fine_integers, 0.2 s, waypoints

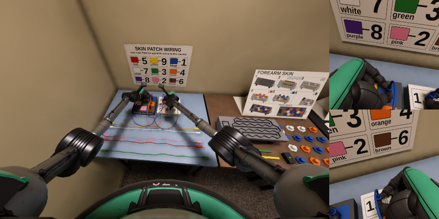R 663 -2 54, 39 49 -78, 77 -63 -1, 0, tips 16 36 124, 16 58 126, 7 45 63, -10 43 56, -22 42 51. L 672 101 55, 20 -62 -76, -94 -34 3, 0, tips 17 -36 124, 16 -58 125, 6 -45 63, -10 -43 56, -22 -42 51. Base. Head 0 49. Camera 87 0 618, 64 0 -77, 0 -100 0
66304,-209,5399,-24533,-11595,-8602,24,1590,3604,12440,1579,5752,12613,677,4503,6299,-975,4280,5607,-2194,4165,5093,67213,10050,5541,21431,-14851,7605,2,1661,-3636,12388,1645,-5811,12550,633,-4465,6318,-981,-4331,5626,-2229,-4198,5117,0,0,0,16,8488

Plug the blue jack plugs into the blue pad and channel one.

66421,-208,5652,-24556,-11578,-8532,206,1590,3404,12440,1580,5852,12613,674,4506,6292,-983,4295,5591,-2129,4186,5159,67224,10054,5795,21437,-14805,7499,203,1633,-3501,12383,1644,-5911,12550,615,-4470,6378,-987,-4345,5606,-2177,-4122,5183,5,1,-1,12,8478
